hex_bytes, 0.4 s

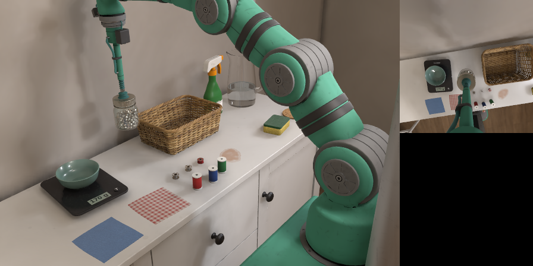R -238 440 1125, 0 100 0, 66 -1 75, 0. Camera 665, -2 45 89, 100 4 0

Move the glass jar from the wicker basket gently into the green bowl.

83038389D800800800FFF
